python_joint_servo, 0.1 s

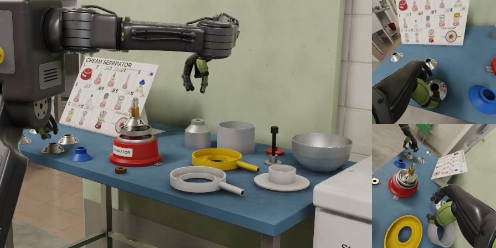R joints 80 70 -76 81 115 -71 -54, 497 -379 238, -1 0 -100, 50 87 0, 38, tips 15 20 124, 24 74 125, 6 73 125, -10 40 66, -21 39 59. L joints 62 49 -101 112 13 -44 114, 462 108 47, 6 -47 -88, -99 -12 0, 27, tips 16 -17 107, 16 -76 107, 7 -43 74, -10 -40 66, -21 -39 60. Torso joints 437. Base. Camera -1216 -840 524, 94 27 -22, 28 -96 1
right.servo_j([1.395, 1.222, -1.330, 1.416, 2.007, -1.231, -0.936])
right.gripper.move(0.038)
right.move_thumb(0.015, 0.020, 0.124)
right.move_index(0.024, 0.074, 0.125)
right.move_middle(0.006, 0.073, 0.125)
right.move_ring(-0.010, 0.040, 0.066)
right.move_little(-0.021, 0.039, 0.059)
left.servo_j([1.086, 0.862, -1.757, 1.948, 0.220, -0.760, 1.996])
left.gripper.move(0.027)
left.move_thumb(0.016, -0.017, 0.107)
left.move_index(0.016, -0.076, 0.107)
left.move_middle(0.007, -0.043, 0.074)
left.move_ring(-0.010, -0.040, 0.066)
left.move_little(-0.021, -0.039, 0.060)
torso.move(0.437)
base.move(0.000, 0.000, 0.000)

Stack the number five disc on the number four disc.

right.servo_j([1.395, 1.222, -1.330, 1.418, 2.007, -1.230, -0.936])
right.move_ring(-0.010, 0.041, 0.066)
left.servo_j([1.076, 0.855, -1.754, 1.936, 0.210, -0.756, 2.000])
left.move_thumb(0.016, -0.018, 0.106)
left.move_little(-0.021, -0.039, 0.059)
